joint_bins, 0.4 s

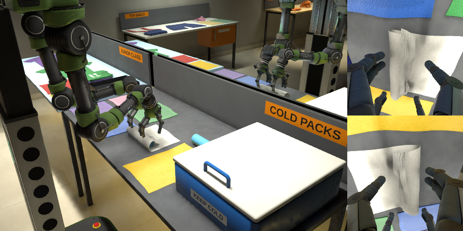R joints -23 0 103 -11 -75 -157, 461 -70 876, -18 0 -98, -98 -1 18, 85, tips 0 -52 145, 12 50 147, -12 50 147. L joints -24 1 102 -12 -76 -155, 464 61 877, -18 0 -98, 98 0 -18, 85, tips 0 52 145, 12 -50 146, -12 -50 147. Torso joints 703. Base. Camera -240 -1343 1644, 50 75 -42, 82 -57 -4

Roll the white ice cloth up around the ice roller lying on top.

122 118 136 116 144 136 172 128 128 128 128 128 128 128 128 128 123 118 137 117 143 136 172 128 128 128 128 128 128 128 128 128 128 128 128 128
